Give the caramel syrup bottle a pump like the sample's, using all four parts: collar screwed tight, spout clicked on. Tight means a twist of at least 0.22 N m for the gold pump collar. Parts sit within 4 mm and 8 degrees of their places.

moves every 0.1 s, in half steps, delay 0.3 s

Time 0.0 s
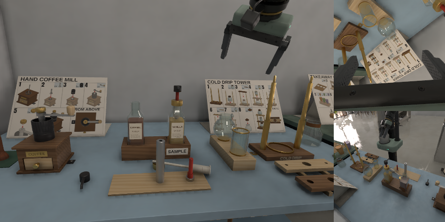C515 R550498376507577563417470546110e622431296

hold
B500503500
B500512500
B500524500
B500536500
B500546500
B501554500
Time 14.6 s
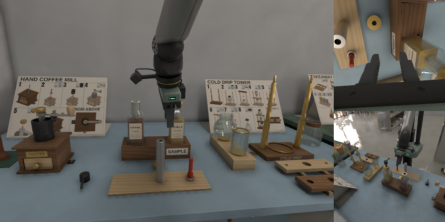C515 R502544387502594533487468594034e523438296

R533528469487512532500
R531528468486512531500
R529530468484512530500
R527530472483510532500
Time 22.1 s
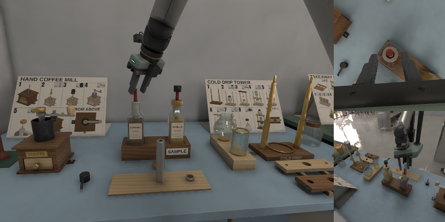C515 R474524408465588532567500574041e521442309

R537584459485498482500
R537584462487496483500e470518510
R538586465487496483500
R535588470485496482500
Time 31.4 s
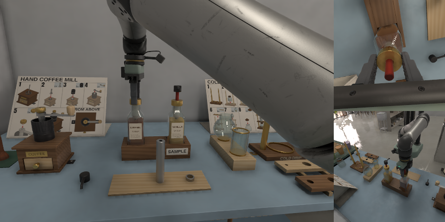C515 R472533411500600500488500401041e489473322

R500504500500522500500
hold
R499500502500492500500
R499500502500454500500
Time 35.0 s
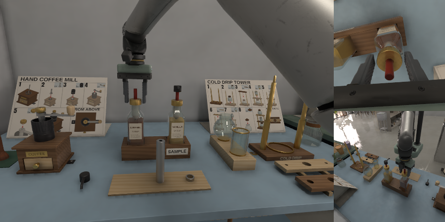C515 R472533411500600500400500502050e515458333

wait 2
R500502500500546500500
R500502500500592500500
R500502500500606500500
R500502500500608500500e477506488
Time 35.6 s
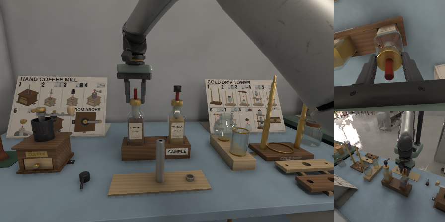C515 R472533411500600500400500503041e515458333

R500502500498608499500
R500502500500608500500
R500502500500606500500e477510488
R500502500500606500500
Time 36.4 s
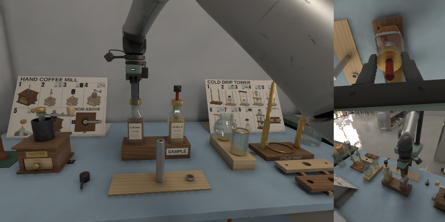C515 R472533411500600500505500600041e506460328

R500502500499608502500
R500502500499606502500e476514490
R500502500500606500500
R499502502500606500500
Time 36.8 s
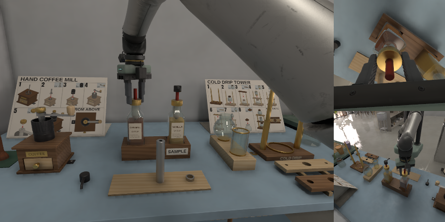C515 R471533411500600500578500563041e502463326

R502502501500608500500
R502502501500608500500e478520494
R500502500500608500500
R499502502500608500500
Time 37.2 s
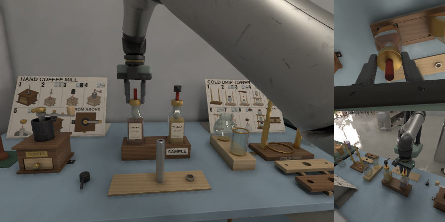C515 R472534411500600500599500486041e497466324

R502502501500608500500e479520496
R502502501500608500500
R502502501500608500500
R502502501500606500500e480524497
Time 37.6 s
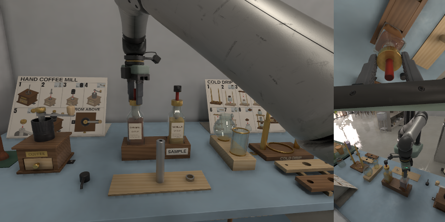C515 R471534411500600500556500417041e492470323

R500502500500608500500
R500502500498600499510
R502502501500562500500
hold
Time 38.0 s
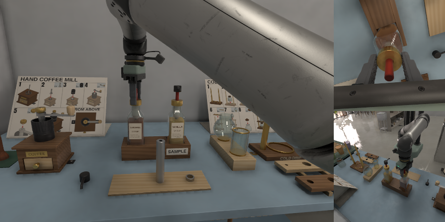C515 R472534411499600500477500403041e488475322

R498500499
R498500499498492499500
R500500500500454500500e503496502
R500500500500412500500
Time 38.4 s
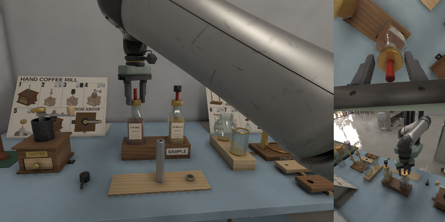C515 R472534411500600500434500425051e486477321

R500500500500396500500
R500500500500394500500
R502498501500392500500e515482502
R500498500500392500500
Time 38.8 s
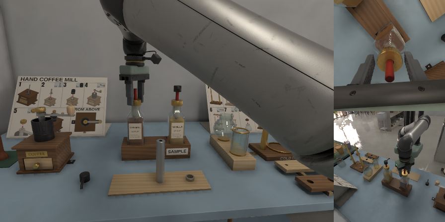C515 R472534411500600500464500407051e487476322

R500500500500392500500
R500500500500392500500
R500500500500392500500e517484506
R500500500500394500500
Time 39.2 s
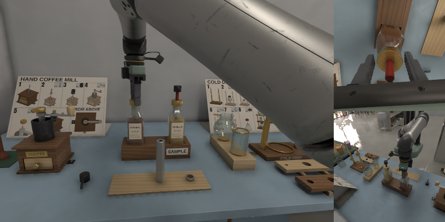C515 R471534411500600500545500410051e491471323

R500500500500394500500
R500500500499392502500e519486507
R500500500500392500500
R498500499500394500500
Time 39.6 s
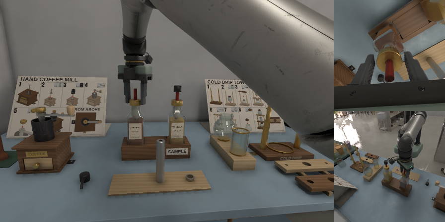C515 R472534411500600500593500463051e496467324

R500498500500392500500
R500500500500392500500e521488508
R500500500500394500500
R500500500500394500500
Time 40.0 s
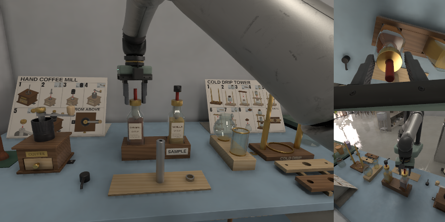C515 R471534411500600500585500553051e501464326

R500498500502392501500e519490507
R500500500500392500500
R500502500500392500500
R502500501500392500500
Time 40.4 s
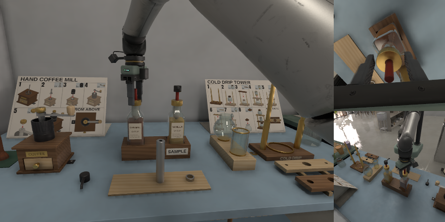C515 R471534411500600500529500596051e506461328

R501498498500394500500e518492509
R500500500500394500500
R500500500500392500500
R500500500499400502500
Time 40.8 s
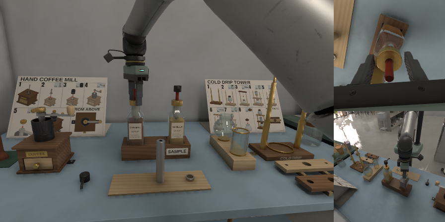C515 R472534411500600500440500580051e510459331

R500500500499438502500e508498502
R500500500
hold
R500500500500500500460
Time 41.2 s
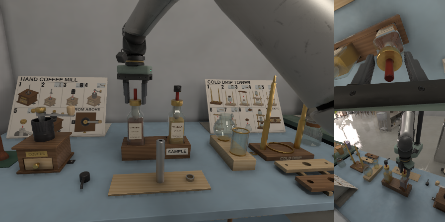C515 R472534411500600500401500512051e515458333

R500500500500500500460
R500500500500500500460
hold
hold
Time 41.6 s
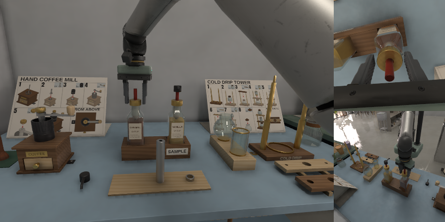C515 R472534411500600500400500502041e514458333

hold
R500500500500542500500
R500500500500584500500
R500500500500596500500
R500500500500594500500
R500500500500596500500e479506488
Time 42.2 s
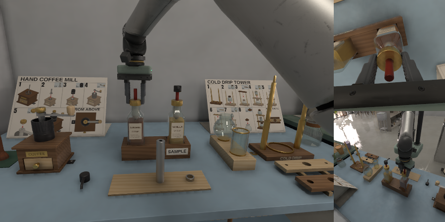C515 R472534411500600500401500515041e514458333

R500500500500596500500
R500500500501596498500
R500500500500596500500
R500500500500596500500e477510491
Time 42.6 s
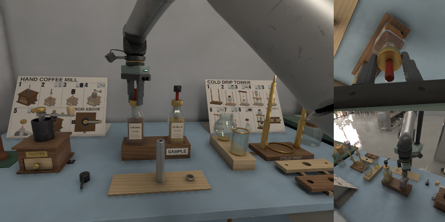C515 R472534411500600500430500572041e510459331

R499500502500594500500
R500500500498594499500
R500502500500596500500
R500502500500596500500e477512491
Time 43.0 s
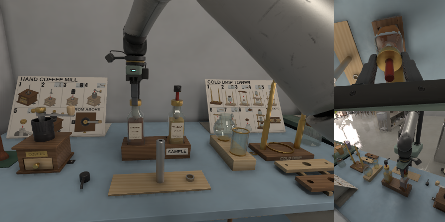C515 R472534411499600500497500600041e506461328

R500502500500596500500
R500502500498596499500
R500502500498596499500
R499502502500594500500e478516494
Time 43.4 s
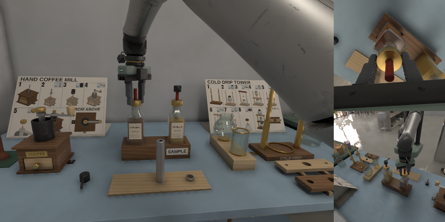C515 R472534411500600500572500570041e502463326

R500502500500594500500
R500502500500584500500
R502502501500572500500
R502502501500558500500
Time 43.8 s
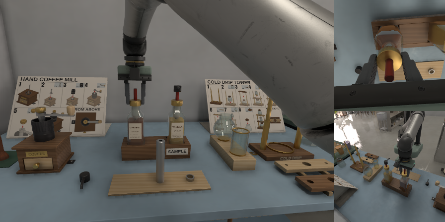C515 R472534411500600500599500512041e498466325

R500500500500544500500e486512496
R500500500500526500500
hold
hold
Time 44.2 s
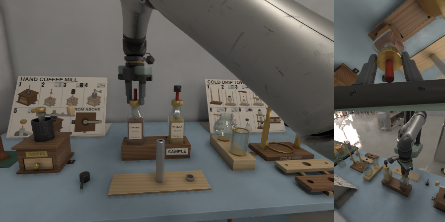C515 R472534411500600500587500450041e495468324

R500500500500502500512
hold
hold
hold
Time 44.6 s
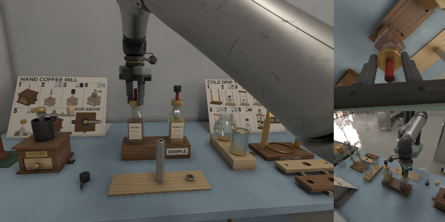C515 R472534411500600500581500442040e494469323

hold
hold
R500482500
R498466499502498501500
R493478489507492500500
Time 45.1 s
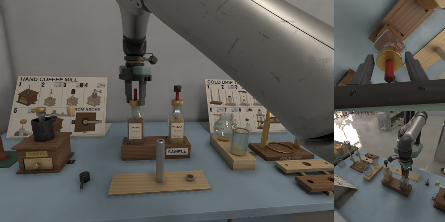C515 R472534411500600500581500441052e493469323

R485504475514484499500
R472528457521478501500
R465546446522474499495
R457558439524474496500
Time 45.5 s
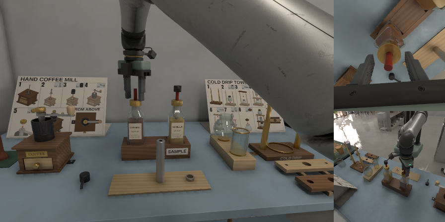C515 R470530409500600504583502445052e494467321

R457562436524474496495
R458562435522476495500e479500419
R457562436522478495500e476510424
R454564437523476493500e476516427
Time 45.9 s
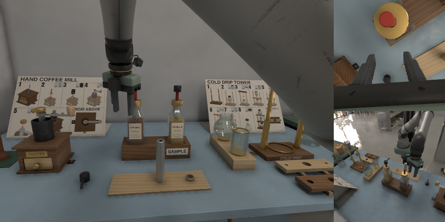C515 R462541397498598521592510463042e491461304

R454562437521476492500e476522432
R454562437521478492500
R453562439522478490500
R455560447523478488500
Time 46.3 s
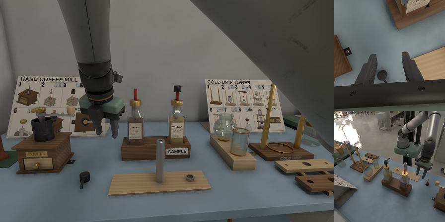C515 R453555382497593537598510483042e487463287

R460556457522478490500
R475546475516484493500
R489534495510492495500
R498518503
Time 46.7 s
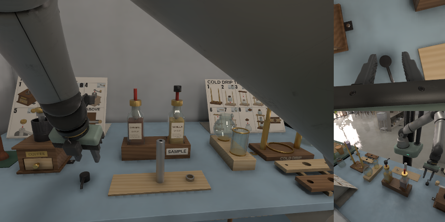C515 R442569370496585552600504501042e481472271

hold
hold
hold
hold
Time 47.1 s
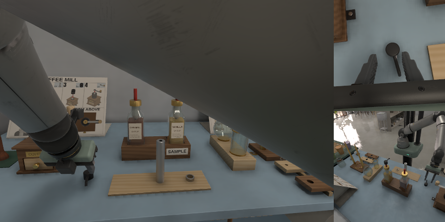C515 R440575368496582558600500507042e477479266

R508496514500498500500
R516490531
R525486551500498500500
R531486561500496500500
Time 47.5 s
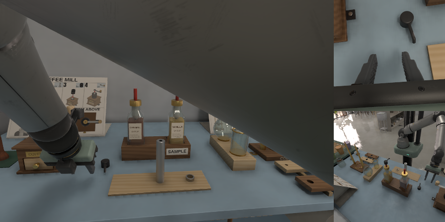C515 R440575368496582557600500507042e477479266

R530494563500496500500
R523502551
R512512531500498500500
R503518514
